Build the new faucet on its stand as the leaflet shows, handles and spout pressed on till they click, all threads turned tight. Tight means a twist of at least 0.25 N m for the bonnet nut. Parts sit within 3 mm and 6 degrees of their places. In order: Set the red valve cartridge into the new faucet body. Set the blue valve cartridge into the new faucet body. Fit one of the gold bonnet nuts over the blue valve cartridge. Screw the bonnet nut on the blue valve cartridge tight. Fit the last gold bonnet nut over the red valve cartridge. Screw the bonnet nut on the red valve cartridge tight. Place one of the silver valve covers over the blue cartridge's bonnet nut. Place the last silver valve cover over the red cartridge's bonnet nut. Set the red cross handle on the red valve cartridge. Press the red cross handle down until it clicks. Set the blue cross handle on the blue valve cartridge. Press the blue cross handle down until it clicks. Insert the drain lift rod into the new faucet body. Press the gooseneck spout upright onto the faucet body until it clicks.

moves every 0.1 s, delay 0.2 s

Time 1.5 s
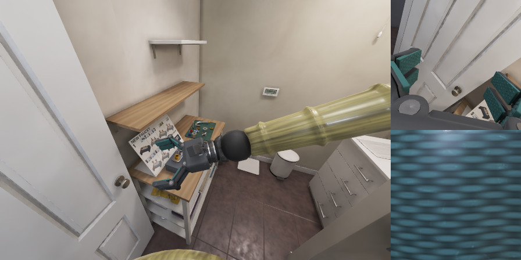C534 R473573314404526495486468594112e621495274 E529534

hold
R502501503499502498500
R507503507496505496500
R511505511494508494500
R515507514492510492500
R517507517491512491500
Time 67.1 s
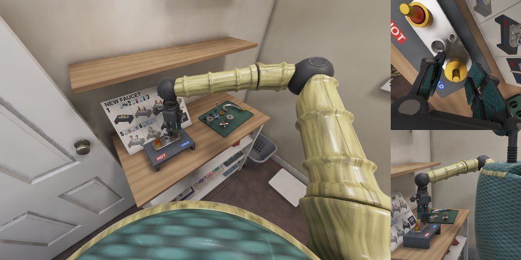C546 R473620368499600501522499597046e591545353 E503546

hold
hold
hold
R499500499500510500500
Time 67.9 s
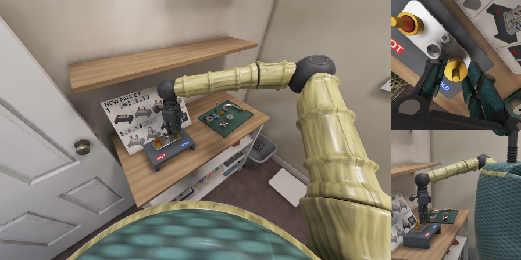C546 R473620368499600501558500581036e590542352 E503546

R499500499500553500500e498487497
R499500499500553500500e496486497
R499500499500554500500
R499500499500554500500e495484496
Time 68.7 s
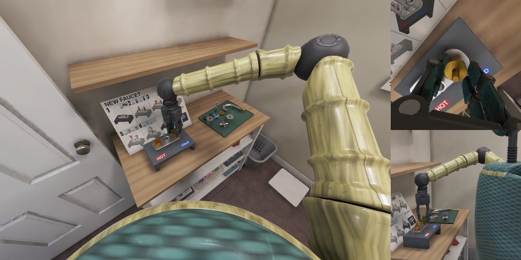C546 R473620368499600501580501440036e586529349 E503546

R499500500500553500500
R499500500500553500500e491481493
R499500500500554500500
R499500500500554500500e490480492
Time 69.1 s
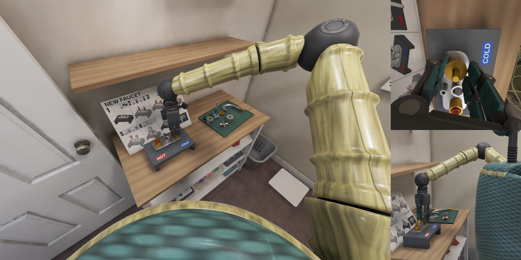C546 R473620368499600501514501401036e583521346 E503546

R499500500500554500500
R499500500500554500500e487478491
R499500500500555500500
R499500500500555500500e484475488
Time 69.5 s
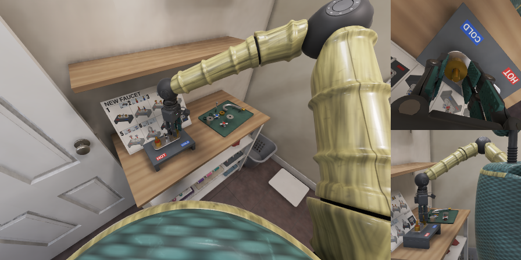C546 R473620368499600501438500422036e578511342 E503546

R499500500500556500500e482475487
R499500500500557500500e480474486
R499500500500558500500
R499500500500558500500e474472481
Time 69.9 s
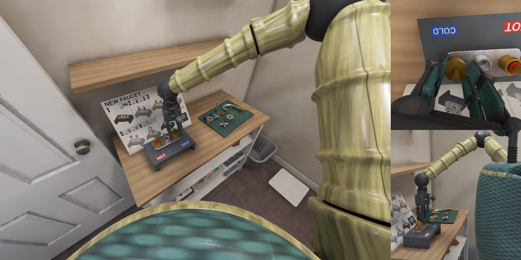C546 R472620368499600501400499493036e570501337 E503546

R499500500500558500500e472473480
R499500500500558500500e468473479
R499500500500559499500e465473477
R499500500500559499500
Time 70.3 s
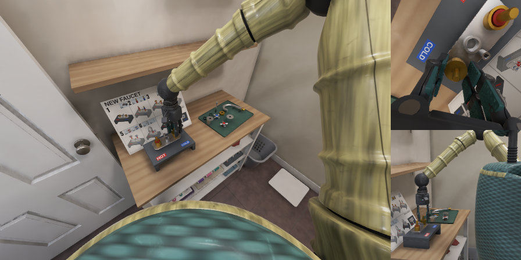C546 R472620368498600500430499572036e558489328 E503546

R499500499500559499500e461477474
R499500499500560499500
R500500499500561499500e458482474
R500500500500545500500
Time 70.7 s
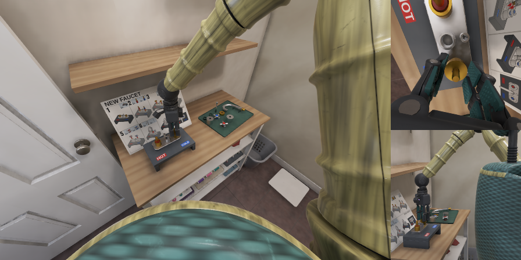C546 R472620368499600500510500600037e541479317 E503546

R500500500500521500500
hold
hold
R500500499500501500511
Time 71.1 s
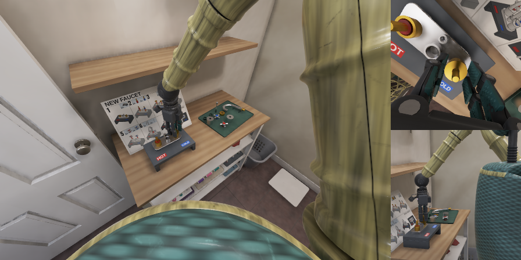C546 R472621368499600500548500588037e534477313 E503546

hold
hold
hold
R500497500
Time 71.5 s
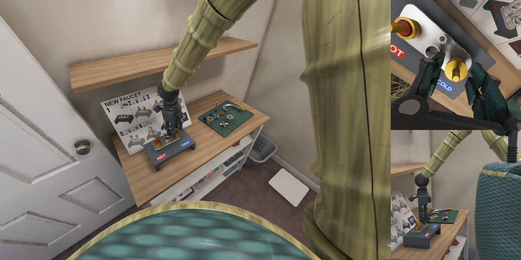C546 R472621368499600501549500587048e534477313 E503546

R500487500e496493489
R500477500e495487481
R499469500e501485481
R503469503501494499500e512487487
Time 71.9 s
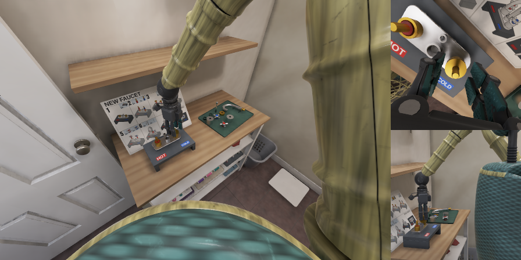C546 R472617368499600500549500587048e533475310 E503546

R514479511503477499500e527495499
R523492519505459498500e539503512
R528500524506450496500e544509518
R529504524507448495500e544511519
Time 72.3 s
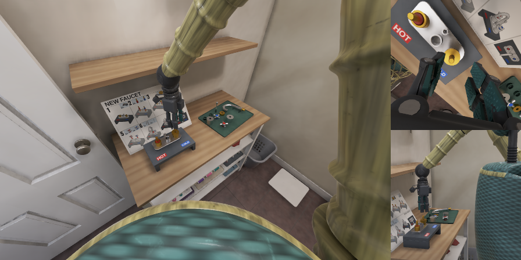C546 R478606372500600505518495598048e543471307 E503546

R529505523507448494500e542513517
R529504523506448492500e540513515
R529504524506448490500e539515514
R529504525506448489500e538516513
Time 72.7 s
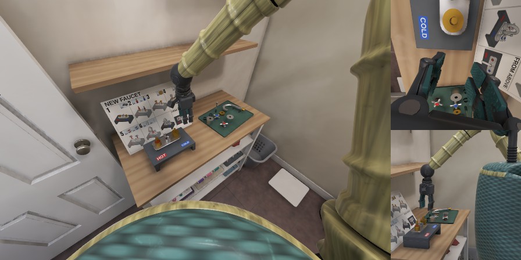C546 R490608382501599516443488581048e562476315 E503546

R529506523506449487500e535516511
R528506523506449486500e532516510
R528506523505450485500e529515508
R529508523505450483500e526515507
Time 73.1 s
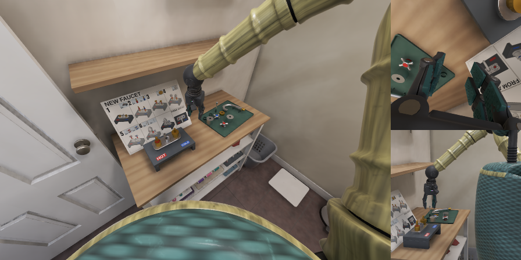C546 R503610393503596527401498517048e578484321 E503546

R529509523505450481500e524514506
R528509523505451481500e522514506
R528510524505451480500e519512504
R529512523505451478500e517511503
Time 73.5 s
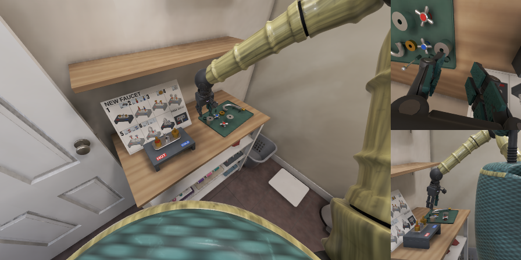C546 R514613402505593536413522455048e587489323 E503546

R529512523504452477500e514510503
R529512523504453476500e511508503
R529514523505454474500e506506503
R529514523505454473500e502505503
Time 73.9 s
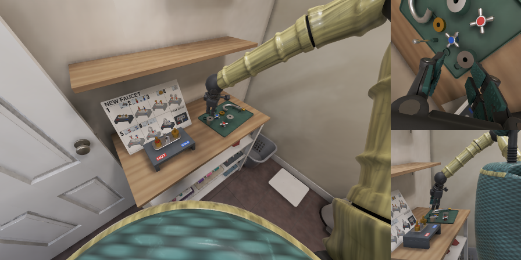C546 R528619414505588547485547413048e596495325 E503546

R528514524504455472500e497503503
R529514524504456471500e492501504
R529514523504457469500e487500506
R527514524504458468500e482500507
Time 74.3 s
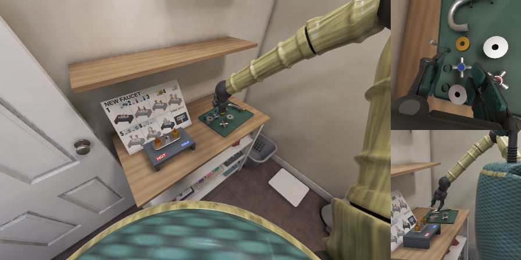C546 R540625424506582557559543432048e595497327 E503546

R523513527503461468500e477502510
R517513528503466471500e474505513
R505509526502479482500e475506513
R495505520501491492500e479506511
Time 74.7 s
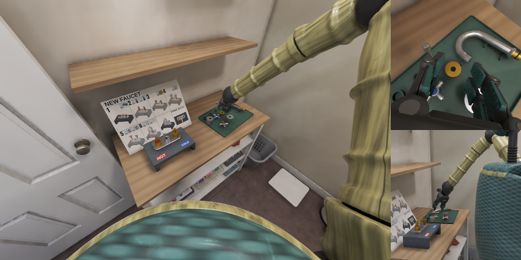C546 R551631435507576565598507481048e586498331 E503546

R493500511e488503505
hold
hold
R500500500500500500500
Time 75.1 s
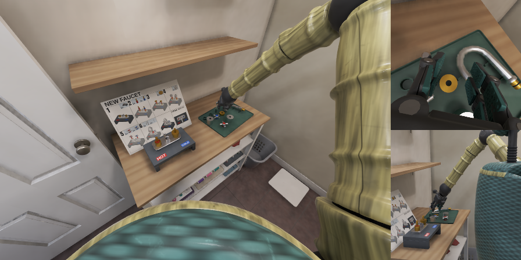C546 R549633441507575566599500489048e581499334 E503546

hold
hold
R499504499
R497508499
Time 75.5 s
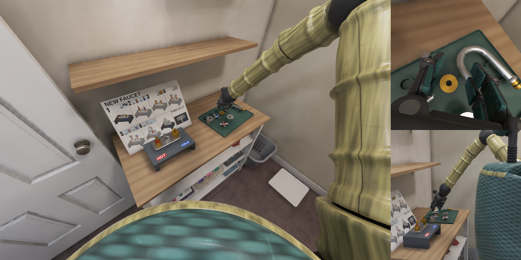C546 R549633441507575566599500489048e581499334 E503546

R497513500
R498515500501500500500
R500515499
R500513499
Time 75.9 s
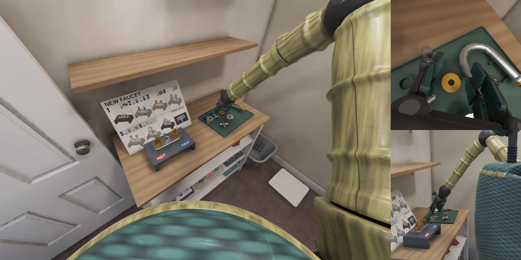C546 R548637441507575566599500489048e581502335 E503546

R500507500
hold
hold
R500499500500500500477
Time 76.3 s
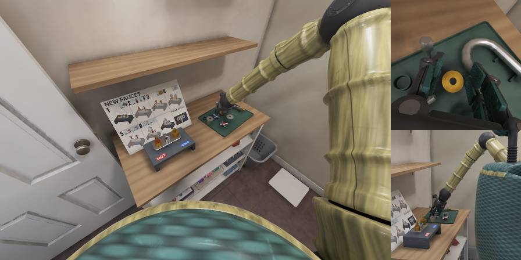C546 R548641441507574566599500489048e584507338 E503546

hold
hold
hold
R500498499
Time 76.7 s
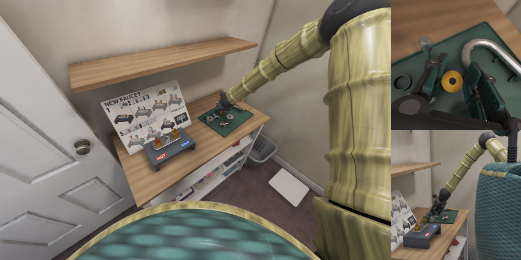C546 R548641441507574566599500489037e583506338 E503546

R500487500
R499473500
R496459497499499500500e486468481
R491454492499498500500e481463476
